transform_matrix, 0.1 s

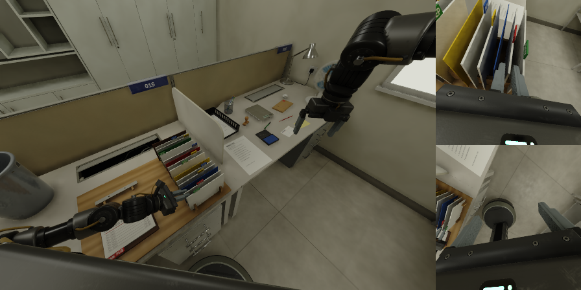R 569 -286 428, 0 0 -100, 0 -100 0, 110. L 404 192 149, 59 -61 -53, -72 -70 0, 14. Base. Camera 130 10 776, 69 8 -72, 12 -99 0
right matrix: 1.000 0.000 -0.001 0.569 0.000 -1.000 -0.001 -0.286 -0.001 0.001 -1.000 0.428; gripper: 0.110
left matrix: 0.367 -0.717 0.593 0.404 -0.377 -0.697 -0.610 0.192 0.851 0.000 -0.526 0.149; gripper: 0.014
base: 0.000 0.000 0.000

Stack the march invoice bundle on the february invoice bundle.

right matrix: 1.000 -0.001 -0.001 0.569 -0.001 -1.000 0.000 -0.285 -0.001 0.000 -1.000 0.428
left matrix: 0.368 -0.716 0.593 0.405 -0.377 -0.698 -0.609 0.190 0.850 0.000 -0.527 0.147
